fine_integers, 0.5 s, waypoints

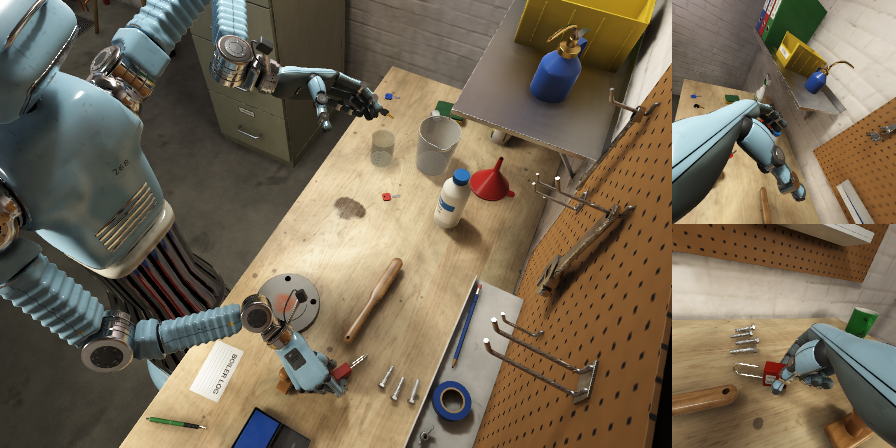R 598 -15 933, 27 42 -87, 84 -54 0, 11, tips 17 62 127, 16 109 127, 7 70 81, -9 63 72, -21 61 63. L 441 335 1363, 83 -43 -35, -35 -90 28, 108, tips 16 -23 126, 25 -155 127, 7 -155 127, -11 -156 122, -28 -156 103. Camera 729 -253 2012, -26 47 -85, 88 48 0
59796,-1540,93345,-24688,-13539,-6630,1121,1666,6183,12708,1619,10947,12718,655,6961,8148,-943,6314,7180,-2054,6058,6301,44071,33451,136252,22635,-1975,14651,10800,1610,-2286,12634,2490,-15526,12730,653,-15508,12731,-1135,-15587,12243,-2795,-15573,10311

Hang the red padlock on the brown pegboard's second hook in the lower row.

59861,-1592,93323,-24688,-13537,-6629,0,1562,6655,12654,1620,10460,12733,670,6862,8161,-932,6318,7218,-2031,6128,6292,44072,33438,136253,22635,-1972,14652,10800,1608,-2286,12634,2492,-15526,12730,655,-15508,12731,-1134,-15587,12243,-2796,-15572,10312
